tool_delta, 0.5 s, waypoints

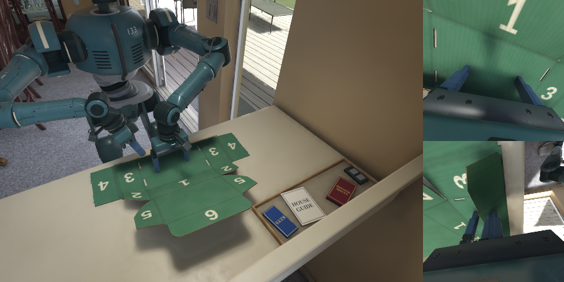R -221 594 606, 45 89 0, -41 20 89, 0. L -117 632 592, 0 100 -1, -86 0 -52, 99. Base. Camera 646, 2 66 75, 100 -3 0

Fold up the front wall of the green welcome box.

R497544482511499495504 L499499521500499501501 B500499500
